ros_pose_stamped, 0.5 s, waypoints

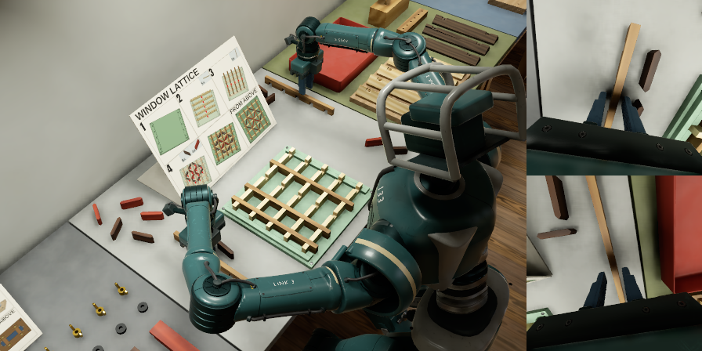R 592 -374 57, 0 0 -100, -3 -100 0, 28. L 451 277 25, 0 0 -100, -2 -100 0, 28. Base. Camera -140 805 1161, 41 -53 -74, -80 -60 -1
right_pose: {position: {x: 0.5919, y: -0.3744, z: 0.0572}, orientation: {x: -1.000, y: 0.017, z: 0.002, w: 0.000}}
right_gripper: {position: 0.0284}
left_pose: {position: {x: 0.4514, y: 0.2768, z: 0.0250}, orientation: {x: -1.000, y: 0.008, z: 0.001, w: 0.001}}
left_gripper: {position: 0.0284}
base: {forward: 0.0000, left: 0.0000, turn_left: 0.000}

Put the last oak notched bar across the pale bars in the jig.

left_pose: {position: {x: 0.4513, y: 0.2770, z: 0.0239}, orientation: {x: -1.000, y: 0.008, z: -0.002, w: -0.003}}
left_gripper: {position: 0.0023}
base: {forward: -0.0002, left: 0.0000, turn_left: 0.000}
